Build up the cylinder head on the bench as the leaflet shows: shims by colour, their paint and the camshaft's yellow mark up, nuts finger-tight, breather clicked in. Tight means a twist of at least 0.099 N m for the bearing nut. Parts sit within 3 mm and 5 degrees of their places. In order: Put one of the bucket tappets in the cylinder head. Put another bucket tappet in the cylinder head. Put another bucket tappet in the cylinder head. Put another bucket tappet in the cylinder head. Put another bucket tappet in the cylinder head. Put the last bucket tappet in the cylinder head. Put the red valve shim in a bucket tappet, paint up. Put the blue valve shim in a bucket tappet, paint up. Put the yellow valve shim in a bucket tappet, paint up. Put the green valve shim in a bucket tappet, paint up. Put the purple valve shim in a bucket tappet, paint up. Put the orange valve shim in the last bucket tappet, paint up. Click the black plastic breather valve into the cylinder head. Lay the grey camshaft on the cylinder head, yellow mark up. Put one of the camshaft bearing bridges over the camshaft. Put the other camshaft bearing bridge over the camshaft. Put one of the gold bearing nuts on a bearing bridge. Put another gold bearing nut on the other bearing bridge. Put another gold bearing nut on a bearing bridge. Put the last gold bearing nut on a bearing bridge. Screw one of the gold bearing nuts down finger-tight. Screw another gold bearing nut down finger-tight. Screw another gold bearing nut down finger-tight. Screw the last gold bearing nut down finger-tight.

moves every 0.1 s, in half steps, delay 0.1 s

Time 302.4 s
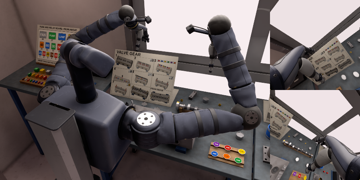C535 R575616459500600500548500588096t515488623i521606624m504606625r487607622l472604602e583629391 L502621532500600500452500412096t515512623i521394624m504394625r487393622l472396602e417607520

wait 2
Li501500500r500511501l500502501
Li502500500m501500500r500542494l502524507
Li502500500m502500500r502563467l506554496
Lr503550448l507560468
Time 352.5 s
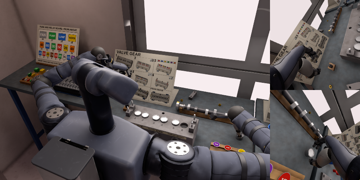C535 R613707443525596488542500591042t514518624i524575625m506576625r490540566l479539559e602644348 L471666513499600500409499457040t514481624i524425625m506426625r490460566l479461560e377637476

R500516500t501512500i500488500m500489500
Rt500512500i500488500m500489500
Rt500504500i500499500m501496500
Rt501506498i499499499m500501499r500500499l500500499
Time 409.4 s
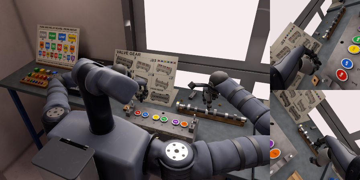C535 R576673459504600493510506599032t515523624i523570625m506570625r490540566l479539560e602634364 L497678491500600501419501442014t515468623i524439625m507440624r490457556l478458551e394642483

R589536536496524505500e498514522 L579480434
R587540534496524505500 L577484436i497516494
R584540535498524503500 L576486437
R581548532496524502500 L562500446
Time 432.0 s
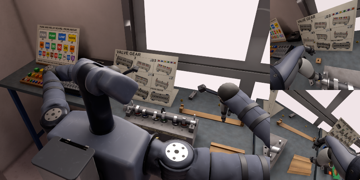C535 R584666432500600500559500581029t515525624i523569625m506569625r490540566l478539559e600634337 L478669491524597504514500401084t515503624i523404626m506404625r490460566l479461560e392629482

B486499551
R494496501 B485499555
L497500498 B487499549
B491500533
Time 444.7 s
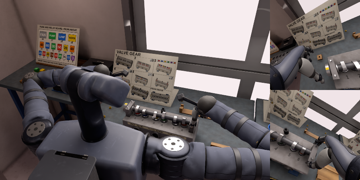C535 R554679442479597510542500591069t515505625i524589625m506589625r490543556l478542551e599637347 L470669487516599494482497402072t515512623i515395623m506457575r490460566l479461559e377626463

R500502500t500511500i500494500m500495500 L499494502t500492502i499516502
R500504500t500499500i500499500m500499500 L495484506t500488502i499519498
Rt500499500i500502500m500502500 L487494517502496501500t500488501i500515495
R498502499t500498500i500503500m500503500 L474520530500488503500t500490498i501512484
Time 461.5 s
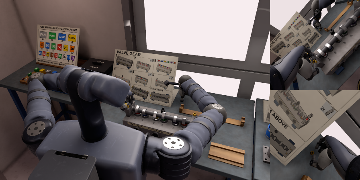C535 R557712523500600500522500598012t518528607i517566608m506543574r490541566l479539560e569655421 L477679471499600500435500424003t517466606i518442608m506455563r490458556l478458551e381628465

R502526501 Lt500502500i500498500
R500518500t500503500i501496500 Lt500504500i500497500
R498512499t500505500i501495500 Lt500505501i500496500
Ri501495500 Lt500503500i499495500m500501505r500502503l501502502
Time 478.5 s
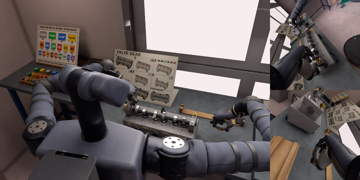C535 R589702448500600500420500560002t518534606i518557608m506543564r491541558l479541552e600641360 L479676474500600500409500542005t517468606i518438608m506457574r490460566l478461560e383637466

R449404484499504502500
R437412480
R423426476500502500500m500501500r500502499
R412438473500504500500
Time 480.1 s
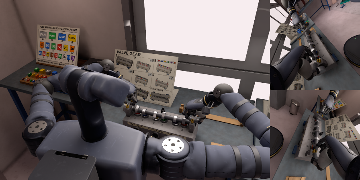C535 R552677436500600500423500564002t517534606i518558608m506545563r490543556l478542551e600636350 L479676474500600500409500542005t517468606i518438608m506457574r490460566l478461560e383637466

R500510500
R500510500t501502499i501496498
Rt500501500i500499500
Rt500499500i500501500
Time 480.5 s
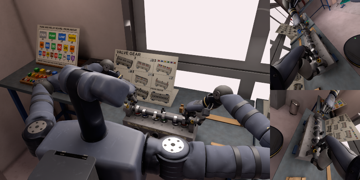C535 R552679436500600500423500564002t518534606i518558608m506545563r490543556l478542551e600636349 L479676474500600500409500542005t517468606i518438608m506457574r490460566l478461560e383637466

Rt500497500i500502500
Rt500496501i500503500
Rt500495501i500504500
Rt500497500i499506499m500499505r500498504l500500503
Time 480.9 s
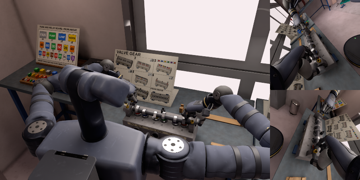C535 R552679436500600500423500564007t518531606i518561608m506545563r490543556l478542551e600637349 L479676474500600500409500542005t517468606i518438608m506457574r490460566l478461560e383637466

Ri499504500m500499506r500499503l500499503
Rm500500506r500498507l501498506
Rm500500506
Rm500499505r500500504l500500503
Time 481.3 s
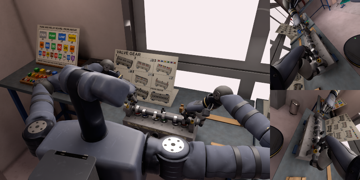C535 R552679436500600500423500564012t518528606i517566608m506544569r490541562l479540556e600637349 L479676474500600500409500542005t517468606i518438608m506457574r490460566l478461560e383637466

R500496500t500504501i501496500m500499504r500500503l500500503
R500486500t500502500i501497499m500500501l500499502
R500476500500496500500t500502500i501497500m500500501
R498478499500484500500t500500499i500498499
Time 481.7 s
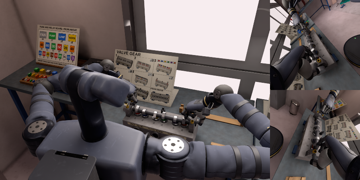C535 R552677436500600500423500564007t518531606i518563608m506543574r490540566l478539559e600636349 L479676474500600500409500542005t517468606i518438608m506457574r490460566l478461560e383637466

R498488499500472500500t500503499i500496499m500500498r500500498l501501498
R498494499500468500500t500499500i500499500m500501500r500500501l501500500
R497496498500468500500t500502499i500497499m500500499r500500499l500500499
R493502490500480500500t500500501i500501501m500500502r500500501l500500501
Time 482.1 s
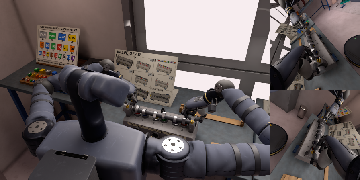C535 R552675436500600500412500548005t518532606i518560607m506544573r490540565l479539559e600636353 L479676474500600500409500542005t517468606i518438608m506457574r490460566l478461560e383637466

R491506483m500500501
R493506487
hold
hold
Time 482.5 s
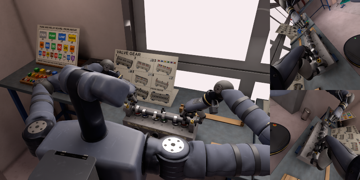C535 R550676434500600500409500542005t518532606i518561608m506544574r490540566l479539559e600637353 L479676474500600500409500542005t517468606i518438608m506457574r490460566l478461560e383637466

hold
hold
R500510500 L499510502
R504518501498498499500 L498518503
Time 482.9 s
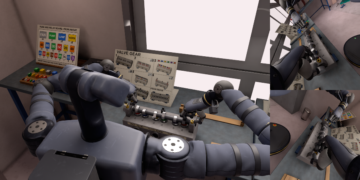C535 R550676434500600500409500542005t518532607i518561608m506544574r490540566l479539559e600637353 L479676474500600500409500542005t517468606i518438608m506457574r490460566l478461560e383637466

R518516506 L484516498
R528506516 L471506488
R522500534 L478500466
R507500546i500496498e503496542 L495502451499502502500i501504498e485502496
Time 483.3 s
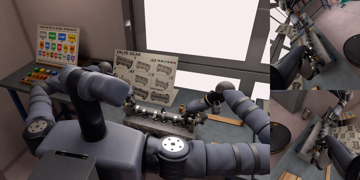C535 R553678436500600499409500541007t518532607i518566610m506544574r490540566l479539559e600637354 L476678472501600500409500541008t517468606i517433610m506457574r490460566l478461560e380638465

R480500520i500496498 L520502480i501506497e514494505
R462498483 L537500518i500501499
R474500455i499500500 L525498542
R495502448i500501500 L508498549
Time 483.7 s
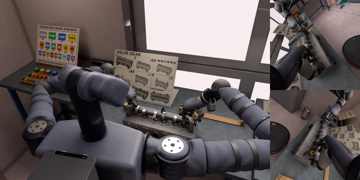C535 R550678438501600500409501542008t512530608i518561608m506544574r490540566l479539559e600637359 L480678470500600500409500542009t522472608i518439608m506457574r490460566l478461560e382638466

R515502474t505503498 L483500519t497496498
R533498513t502502499 L461500482t499499499
R523498543 L472500458
R510500559t500501500i499498500 L494502450
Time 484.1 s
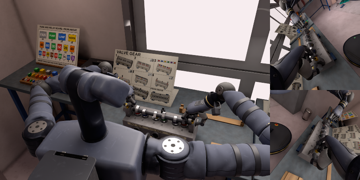C535 R553678435500600499409500541008t518532606i518566609m506544574r490540566l479539559e600637353 L476678472501600500409501542008t517468606i517433610m506457574r490460566l478461560e381639465

R486504527t499500500i500495499 L522504484t501500500i501505498
R467502484i500498500 L539502518e537494514
R473498454 L525498540i500501500e536492513
R493498447t502500500 L508496549t496497499
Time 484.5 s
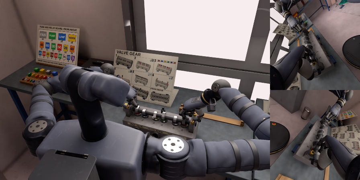C535 R550678439501600500409501542007t512531607i518561608m506544574r490540566l479539559e600637359 L480679471500600500409500542009t521472608i518439607m506457574r490460566l478461560e382638466

R515502471t506503499 L483500519t497496498
R533498513t504502499 L462500481t499499500
R523498543t502501500 L470500457
R512500560t501500500e503498548 L492504451
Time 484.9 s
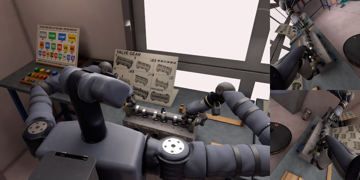C535 R552678434500600499409500541007t517533607i518565609m506544574r490540566l479539559e600637353 L476678472501600500409500542008t517467606i517434610m506457574r490460566l478461560e381638465

R488506531i500496498e502496530 L523504487
R467502484e501496493 L539502518
R474498452 L526498538
R494498445 L506496548
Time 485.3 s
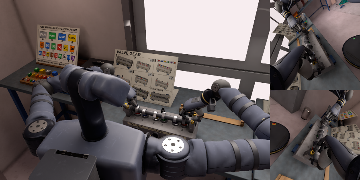C535 R550679439501600500409501542007t512530607i518561608m506544574r490540566l479539559e600637359 L479679471499600500409500542008t521471608i518439608m506457574r490460566l478461560e382638466

R515502471t508502499 L484500518t497497498
R535500514t503502498 L463500482t500499500
R524498544t500501499 L472500458
R512498560 L494502452
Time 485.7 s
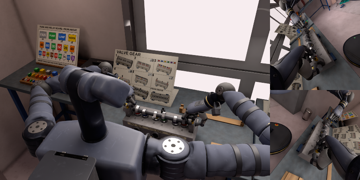C535 R552679434500600498409500540006t518532606i519563608m506544574r490540566l479539559e600637353 L476678472501600500409500542007t517467606i517434610m506457574r490460566l478461560e381639465

R493502538 L523504487e514490505
R467504490i500499500 L540502521
R474498452 L525498540
R493498444 L507496546t497497498
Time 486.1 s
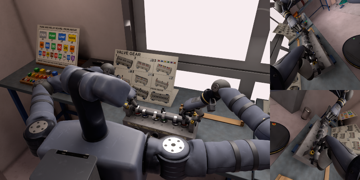C535 R550679439501600500409501542006t513532607i518562608m506544574r490540566l479539559e600638359 L480679471499600500409500542009t521471609i518439608m506457574r490460566l478461560e382638466

R514502468t508501499 L482500517t497497498
R534498511t505502499e502494501 L462500481t499499499
R524498544t501500500e503496535 L469500458
R512500560e505498549 L492504451t501500500
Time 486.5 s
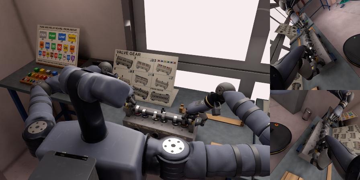C535 R553678434500600499409500541007t518533606i518565609m506544574r490540566l479539559e600637353 L476678472501600500409500542007t517467606i517434610m506457574r490460566l478461560e381638465

R487506530i500495498 L524504486
R465502486i500499499 L541500519
R474498452 L525498540
R494500445 L505498549t496497499
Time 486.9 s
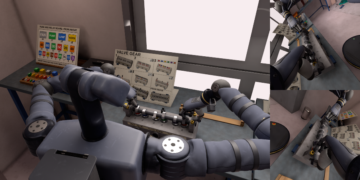C535 R550679439501600500409501542007t512531607i518562608m506544574r490540566l479539559e600637359 L480679470499600500409500542009t523471608i518439608m506457574r490460566l478461560e382638466

R515502471t506503498 L484500521t496496498
R535498514t503502498 L463500482
R524498544t501501500 L470500457t499500500e464494487
R512500560t501500500 L492504451e486492495
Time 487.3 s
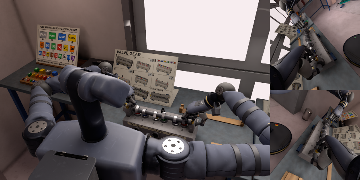C535 R553679434500600499409500541007t517533606i518565608m506544574r490540566l479539559e600637353 L476678472501600500409501542007t517467606i517434610m506457574r490460566l478461560e381639465

R487504530i500495499 L524504486e514494505
R465502486i500499500 L539502518
R475498453 L525498540
R494498445 L508496549
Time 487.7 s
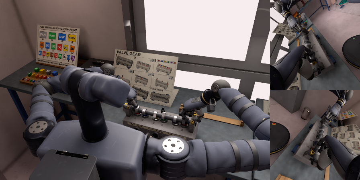C535 R550679439501600500409501542007t512531607i518562608m506544574r490540566l479539559e600638359 L479679471499600500409500542008t521471608i518439608m506457574r490460566l478461560e382638466

R514502468 L484500518t497497498
R533498510t504502499 L462498481
R523498543t501500500e503498532 L470500457t501500500
R511500561e503498548 L492504451
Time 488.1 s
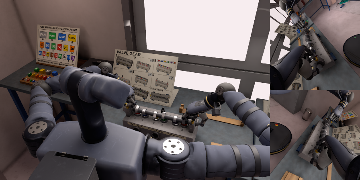C535 R553679434500600499409500541007t518533606i518565609m506544574r490540566l479539559e600637353 L476678472501600500409500542007t517467606i517434610m506457574r490460566l478461560e381639465

R489506534t499500500i500495498e503498532 L521504486
R469504488i500498500e501498496 L539502518
R478498460 L524498531
R497498458 L503496535
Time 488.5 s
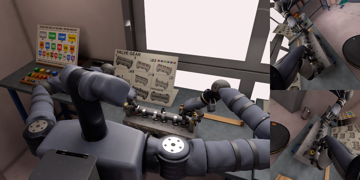C535 R550679439501600500409501542006t513531607i518561608m506544574r490540566l479539559e600637359 L479679470499600500409500542008t522471608i518439608m506457574r490460566l478461560e382638466

R502500468t507502499 L500500523t496497498
Rt505502499 L498500506t498499499
Rt501501500
hold
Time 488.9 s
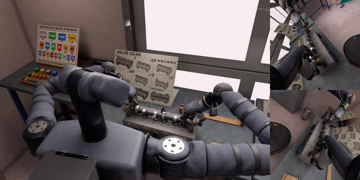C535 R550679434500600500409500542005t518532606i518561608m506544574r490540566l479539559e600636353 L480679474500600500409500542005t517468606i518439608m506457574r490460566l478461560e384639466

Rt499500500
R501500498
R501500498
R501500498
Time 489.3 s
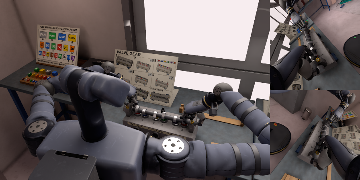C535 R550679434500600499409501542005t518533607i518561608m506544574r490540566l479539559e600636353 L480679474500600500409500542005t517468606i518439608m506457574r490460566l478461560e383639466

hold
hold
R516500505 L484500495
R530500513 L468500486
R522500534i500499499 L476500466
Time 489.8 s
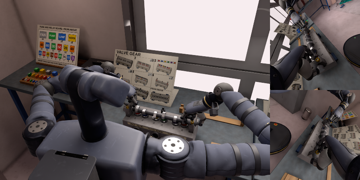C535 R552679434500600499409500542006t518533607i518563609m506544574r490540566l479539559e600637353 L478679474500600500409500542005t517468606i518439608m506457574r490460566l478461560e382639466

R507500546i501495497 L495502451i501504498
R481500518i501495498 L521502479i501506497e514492505
R463500482i500499500 L538500517i500502499
R474500455 L525500542i500501500
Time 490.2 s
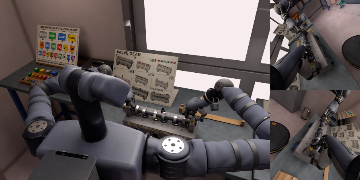C535 R552679440500600499409501542005t517532607i518562607m506544574r490540566l479539559e600637359 L477679468500600500409500542006t517468606i518438608m506457574r490460566l478461560e380638465

R494500450 L508500552i500500501
R516502479500500503500t504503498 L484502523t496496498
R537500518 L464500485t499499500
R525500542 L470500457
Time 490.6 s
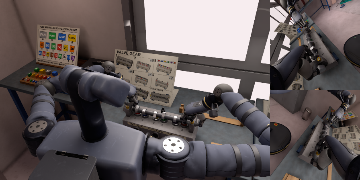C535 R551679433500600500409500542006t517532607i518561608m506544574r490540566l479539559e600637352 L479679475500600500409500542005t517468606i518439608m506457574r490460566l478461560e383639466

R513500558 L494502450
R486504527i500495498 L523504483i501505497e514490505
R465502486 L539502518i500501499e537492514
R473498454e500494464 L524498541
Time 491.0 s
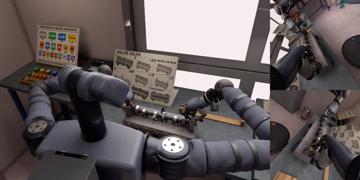C535 R553680441500600499409500542005t518533606i518562608m506544574r490540566l479539559e600638359 L478679468500600500409500542005t517468607i518438608m506457574r490460566l478461560e380638465

R493498447e499490452 L506496548
R517500475t504503499 L484500518t498496498
R535500514t502502499 L462502483t500499499
R524500544t501500500 L471500460
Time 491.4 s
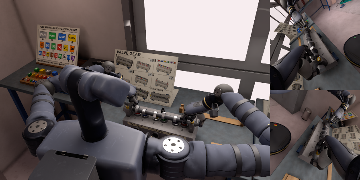C535 R552679433500600500409500542006t517532607i518561608m506544574r490540566l479539559e600637352 L479679475500600500409500542005t517468607i518439608m506457574r490460566l478461560e383638466

R512500560 L495502451
R495502539 L523504487
R469506491t499500500 L541504522
R475500453 L527500541
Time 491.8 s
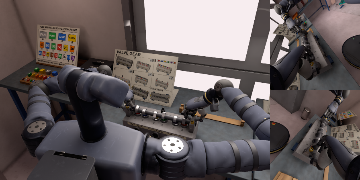C535 R552679441500600499409500541006t518532606i518562608m506544574r490540566l479539559e600637359 L477679468500600500409500542005t517467606i518438608m506457574r490460566l478461560e380638465

R493498444 L507496546t496498499
R515500471t505502498 L482498517
R536498515t503502499 L463500482
R524498544t501500500 L472502458
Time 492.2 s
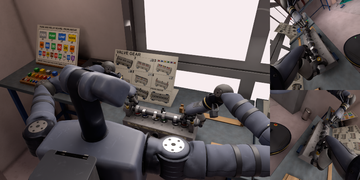C535 R552679433500600500409500542006t516532607i518561608m506544574r490540566l479539559e600637352 L479679475500600500409500542006t517468606i518438608m506457574r490460566l478461560e383639466

R511498561t501500500 L494504452e482494494
R495498549i499502501 L523504487e512494504
R484502521 L541506532e537494514
R479506469e501498473 L529506550
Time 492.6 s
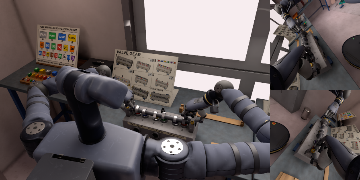C535 R552679439500600501409500541005t518532606i518562608m506544574r490540566l479539559e600637358 L477679467500600501409500542006t517468606i518438608m506457574r490460566l478461560e380638465

R493496444e499492452 L506494548
R514496465e497492468 L482496514
R531498512t502501499 L462500481
R525500547 L472502461
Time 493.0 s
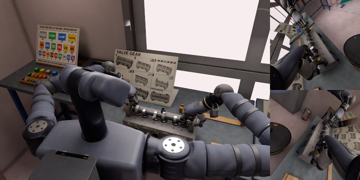C535 R551679433500600500409500542006t517532606i518562608m506544574r490540566l479539559e600637352 L479679475500600500409500542006t517468606i518438608m506457574r490460566l478461560e383638466

R511500561 L494504452
R493502538 L522504484
R469504488i500498499 L541502519
R475498453 L527498541
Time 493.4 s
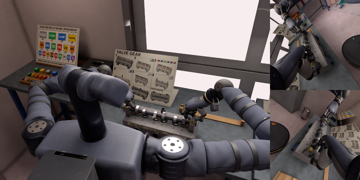C535 R552680441500600499409500541006t518532606i518562608m506544574r490540566l479539559e600637359 L477680468500600500409500542006t517468606i518438608m506457574r490460566l478461560e380638465

R493498444 L506496548t496497499
R515500471t505503498 L483500519t496496498
R535498514t502501499 L462500483t499499500
R524498544 L472500458
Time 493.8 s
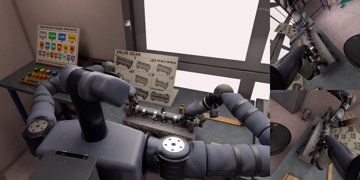C535 R552679433500600500409500542006t517532606i518562608m506544574r490540566l479539559e600637352 L479679475500600500409500542006t518468606i518438608m506457574r490460566l478461560e383639466

R512500560 L494502450
R495502542 L522504484e514490505
R468506493e502496501 L541504522
R474498455e500490464 L528498542
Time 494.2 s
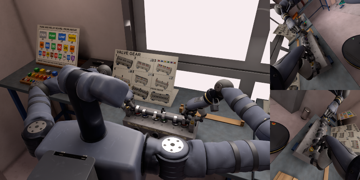C535 R552680441500600499409500541006t518532606i518562608m506544574r490540566l479539559e600638359 L477679468500600500409500542005t517468607i518438608m506457574r490460566l478461560e380638465

R493496444t501501500 L506496548t496497499
R515500471t507502498 L483500522t494495497
R536500515 L464502485t499499499
R524500544 L472502458
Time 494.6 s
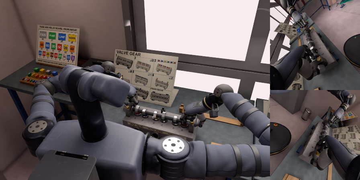C535 R551679433500600500409500542006t517532606i518562608m506544574r490540566l479539559e600637352 L479679475500600500409500542005t517468607i518438608m506457574r490460566l478461560e383638466

R512500560t499500500 L494502452
R492504534 L524504486
R467504490 L539502518
R478498463 L521498531
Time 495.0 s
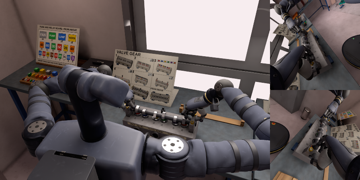C535 R552680441500600499409500541006t517532606i518562608m506544574r490540566l479539559e600637359 L477680468500600500409500542005t517468606i518438608m506457574r490460566l478461560e380638465

R499498459t502496501i499504500 L502496534t495502499i499496500
R509502479 L496500515t494501498
R511500506t506496500 L490500487i500497500
R505500514t501499499 L491500485t500501500i500499500
